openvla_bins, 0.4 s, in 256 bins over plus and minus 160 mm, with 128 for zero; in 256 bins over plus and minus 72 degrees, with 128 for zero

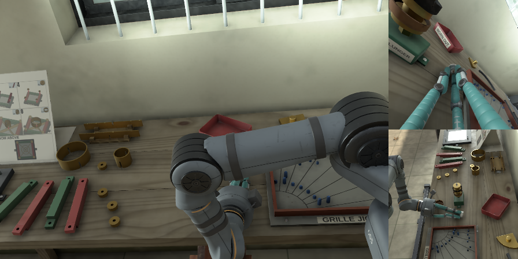R 132 126 1097, 22 -39 89, -6 -92 -39, 17. Camera 1626, -13 -79 -60

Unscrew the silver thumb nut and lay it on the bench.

129 133 131 129 129 126 23
